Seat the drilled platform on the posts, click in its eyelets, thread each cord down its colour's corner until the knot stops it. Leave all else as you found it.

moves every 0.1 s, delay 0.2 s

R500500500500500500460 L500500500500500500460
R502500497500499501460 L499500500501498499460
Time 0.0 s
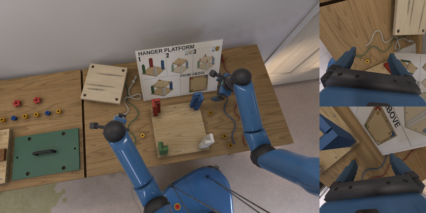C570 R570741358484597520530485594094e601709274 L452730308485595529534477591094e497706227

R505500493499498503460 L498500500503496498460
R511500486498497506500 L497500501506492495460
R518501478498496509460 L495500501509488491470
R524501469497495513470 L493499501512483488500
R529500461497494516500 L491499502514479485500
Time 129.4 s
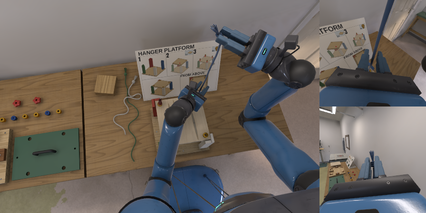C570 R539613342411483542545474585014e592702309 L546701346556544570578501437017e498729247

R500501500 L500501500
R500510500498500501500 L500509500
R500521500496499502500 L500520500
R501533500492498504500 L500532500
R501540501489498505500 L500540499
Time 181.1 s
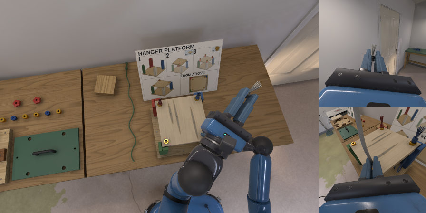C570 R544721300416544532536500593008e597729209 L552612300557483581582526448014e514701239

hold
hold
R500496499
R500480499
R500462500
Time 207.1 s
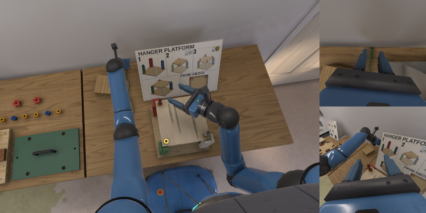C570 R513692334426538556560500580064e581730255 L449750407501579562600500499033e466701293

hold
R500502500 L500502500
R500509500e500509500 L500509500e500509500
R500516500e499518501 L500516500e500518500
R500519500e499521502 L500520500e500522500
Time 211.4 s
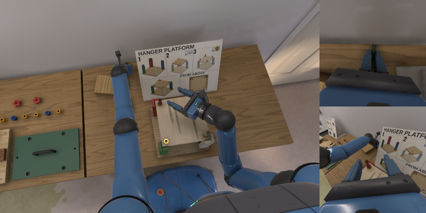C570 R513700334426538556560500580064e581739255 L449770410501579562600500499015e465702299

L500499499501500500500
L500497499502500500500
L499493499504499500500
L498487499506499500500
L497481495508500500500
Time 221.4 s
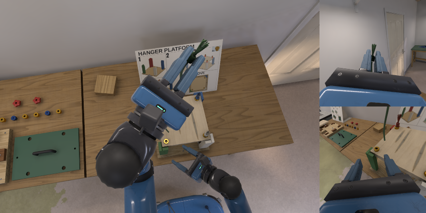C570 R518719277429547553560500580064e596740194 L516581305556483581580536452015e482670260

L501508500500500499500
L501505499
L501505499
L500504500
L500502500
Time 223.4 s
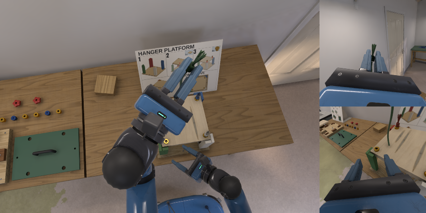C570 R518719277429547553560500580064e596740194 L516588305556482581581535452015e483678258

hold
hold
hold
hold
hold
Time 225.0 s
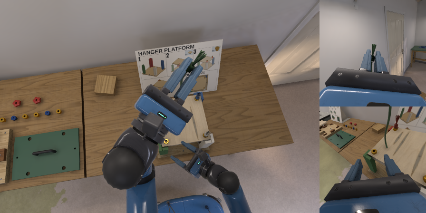C570 R516720283430547554560500580064e594739198 L516588305556482581581535452015e483678258

R487502537
R486501528500499500500
R488500518
R491499509500499500500
R495499503
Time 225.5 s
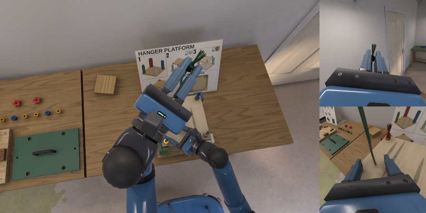C570 R510721304430547554561500579064e585736213 L516588305556482581581535452015e483678258

hold
hold
hold
hold
R499500500498498497480
R498501500496495493500
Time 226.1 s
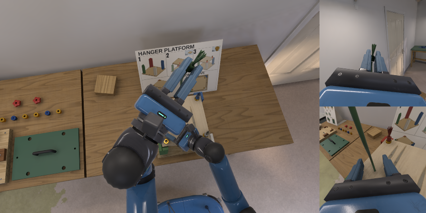C570 R507721306429547553560500580056e584734216 L516588305556482581581535452015e483678258

R498501499494492490500
R498501499492490488500
R499500500493491489500
R499500499495494492500
R500500499498497496500
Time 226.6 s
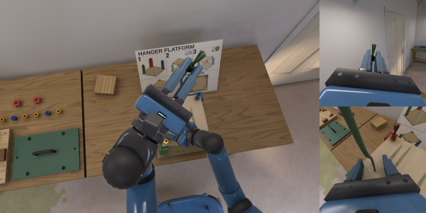C570 R506722306432563538549500587056e579730225 L516588305556482581581535452015e483678258

R500499499500499499460
R500499499500500500464
hold
hold
hold
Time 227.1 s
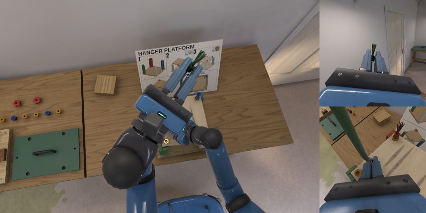C570 R506722306434567534546500589005e577728229 L516588305556482581581535452015e483678258

hold
hold
hold
R500495500502501502500 L499498497500500501500
R499490499504502505500 L497497494501500501500
R495487492507503510500 L494495489502500502500
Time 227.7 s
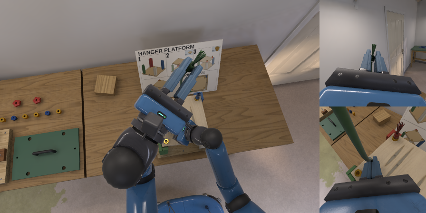C570 R506722306434567534546500589005e577728229 L516588305556482581581535452015e483678258

R491486484510505515500 L491494485502500503500
R490488476510505518500 L490492481503500504500
R491492473508504517500 L490493481503499505500
R494497480505503512500 L491496484502499504500
R498501490503501507500 L494500489501499503500
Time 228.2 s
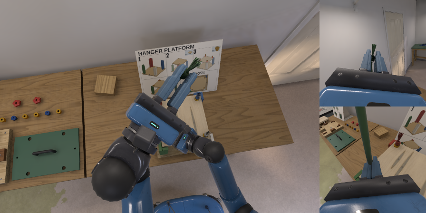C570 R503716300425547547552498585005e582734217 L512585299557482580579540453015e478675258

R500504496 L497504495500500501500
R502507499 L498507499
R503507499 L499508500500500499500
R503507498 L500507499500500499500
R503508497 L500505499
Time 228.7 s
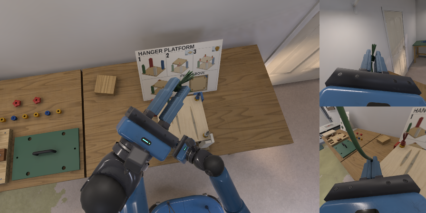C570 R502716294421534551554500584005e587737207 L509586293557483581578544455015e473675257

R504508497 L500503499
R503506498
R502504499500500500539
hold
hold
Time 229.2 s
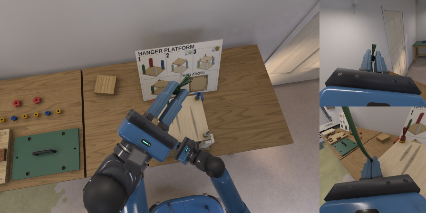C570 R503720293421534551554500584005e589738205 L509588293556483581578544455015e474678256

R500500499
hold
hold
hold
hold
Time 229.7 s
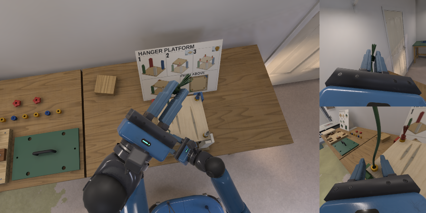C570 R504721293421535551554500584044e589738204 L509588293556483581578543455015e474678256

hold
hold
hold
hold
hold
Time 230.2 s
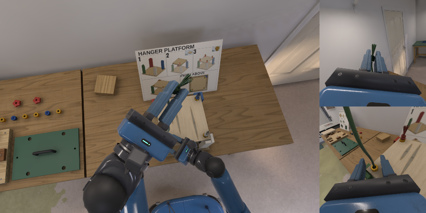C570 R504721293421535551554500584044e589738204 L509588293556483581578543455015e474678256

hold
R497494502499500498500
R493488505497500495500
R492485505496500494500 L500500500
R493487505496501495500
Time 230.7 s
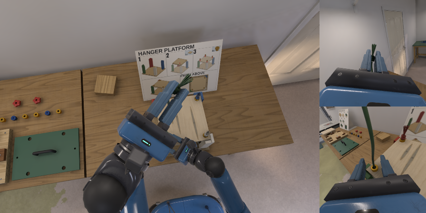C570 R503721293421535551554500584044e588738205 L509588293556483581578543455015e474678256

R496492503498501497500
hold
hold
R501499499500500500460
R500499500500500500460
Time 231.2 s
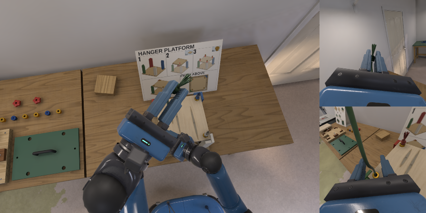C570 R500715295425544549555500584044e582735213 L509589293556483581578543455015e474678256

R499500500500500500460
hold
R500500500500500500460
hold
hold
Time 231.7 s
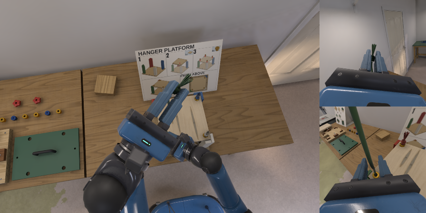C570 R500715295425544549555500584033e582735213 L509589293556483581578543455015e474678256

hold
L500501500
R501506499 L500508500499500499500
R502512498 L500515499
R503514498 L501515499499501498500
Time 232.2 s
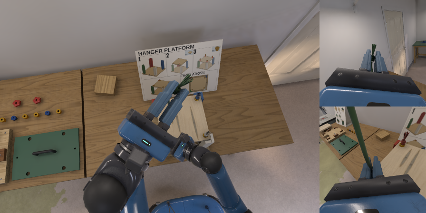C570 R500715295425544549555500584008e582735213 L509589293556483581578544455015e474678256

R503513498500500500524 L500511500498501498500
R502509499 L500505500
L500501500500500499500
L500500500
hold
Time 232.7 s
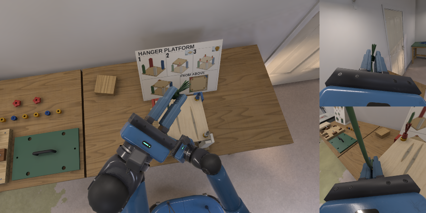C570 R501721294425544549555500584008e585736209 L509595293557483581579540453015e474684254

R500499499
R500496499
R500482500
R500467500
R500461500
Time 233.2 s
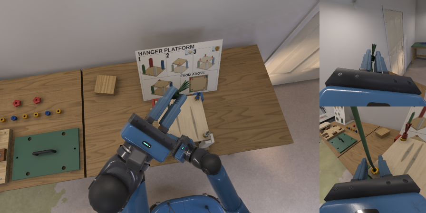C570 R501721294425544549555500584032e585736209 L509595293556483581579540453015e474685253

R500463500
R500477500
R500492500
hold
R501500499500499500468
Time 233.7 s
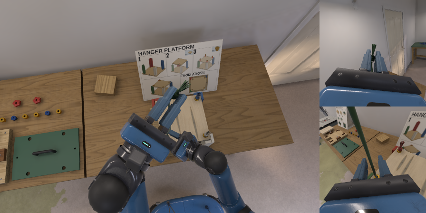C570 R501704294425544549555500584032e579733218 L509595293556482581579540453015e474685253

hold
R500500500
hold
hold
hold
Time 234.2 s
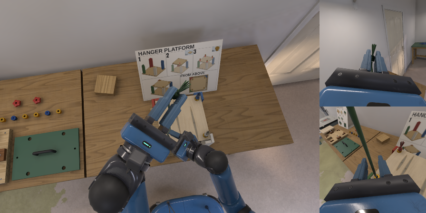C570 R502704294424544548554500584030e579733218 L509595293556483581579540453015e474685253

hold
hold
R500501500 L500501499
R500508500 L500509499
R500517500 L500519500
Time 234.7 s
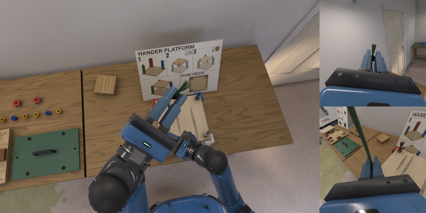C570 R501704294424544548554500584009e579733218 L509595293556483581579540453015e474685253

R500528499 L500529500498501497500
R500535499 L500536500496501495500
R500531499 L500530500497501496500
R500521500500500500516 L500519500498501497500
R500511500 L500510500
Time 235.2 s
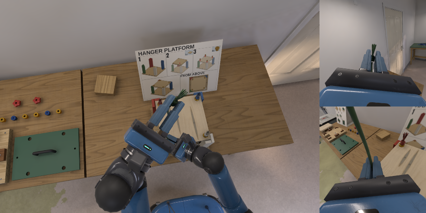C570 R501716294424544548554500584009e583735212 L509608293556483581580535452015e476698247

L500503500499500499500
hold
hold
hold
R500496499
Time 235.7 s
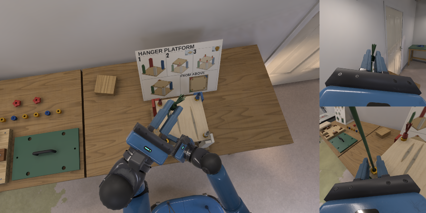C570 R501722294424544548554500584025e585736210 L509613293556483581581531450015e477703243

R500480500
R500463500
R500455500
R500458500
R500475500
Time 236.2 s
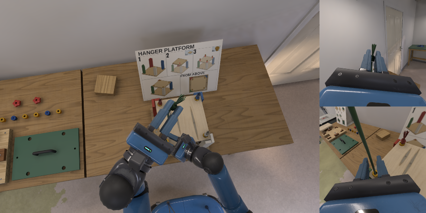C570 R501715294424544548554500584025e582735213 L509613293556483581581531450015e477703243

R500492500
hold
R501500499501500500475
hold
hold
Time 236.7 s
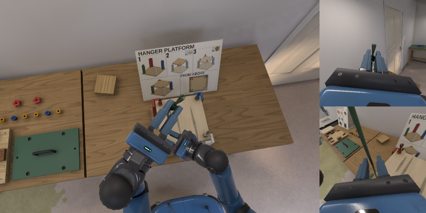C570 R501701294425544548554500584025e578732220 L509613293556483581581531450015e477703243

hold
hold
R500499500
R500501500 L500501499
R500509500 L500510500499500499500
